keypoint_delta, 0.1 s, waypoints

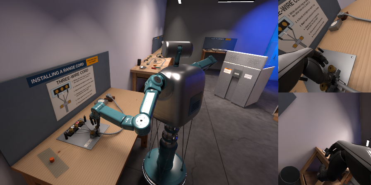R 439 591 1548, -45 76 47, -39 -64 66, 18, tips 17 23 106, 17 70 108, 6 44 75. L -287 643 746, 0 100 0, 70 0 -71, 35, tips 16 -22 125, 25 -72 126, 6 -72 125. Base. Camera 723, 2 45 90, 100 -4 0

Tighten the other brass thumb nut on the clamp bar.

R500499499502504498498498504t500500500i500500500m500500500 L494500480514499523487499479t499500500i499500500m500500500 B500500501
